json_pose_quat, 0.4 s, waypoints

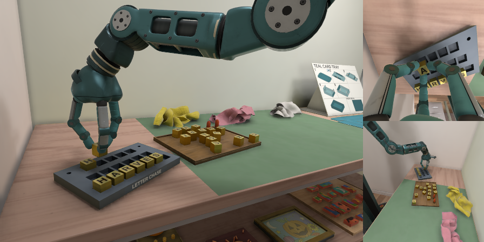R 542 194 65, 0 0 -100, -74 -67 0, 21, tips 0 -19 152, 14 8 152, -17 10 152. Camera 109 419 248, 64 -72 -26, -73 -68 6
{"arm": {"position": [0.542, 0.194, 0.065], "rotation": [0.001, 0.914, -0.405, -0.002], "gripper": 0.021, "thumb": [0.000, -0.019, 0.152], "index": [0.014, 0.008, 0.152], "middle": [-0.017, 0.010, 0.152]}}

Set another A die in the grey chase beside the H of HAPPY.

{"arm": {"position": [0.542, 0.194, 0.063], "rotation": [-0.001, 0.914, -0.405, 0.002], "gripper": 0.006, "thumb": [-0.001, -0.010, 0.148], "index": [0.007, 0.007, 0.149], "middle": [-0.006, -0.001, 0.146]}}
